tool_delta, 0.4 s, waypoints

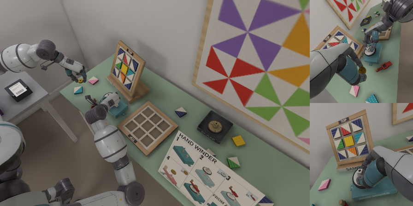R -314 1001 766, -37 64 67, 88 0 48, 14, tips 21 35 153, 23 83 154, 9 56 79. L -482 913 832, 0 100 0, -100 0 0, 12, tips 22 -35 153, 24 -79 154, 9 -56 78. Base. Camera 1099, -2 81 58, 100 2 0

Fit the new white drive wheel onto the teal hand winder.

R492499507500500500486t502515496i502485496m500500500 L500500500500500500488t501487497i502513496m500500500 B500500500
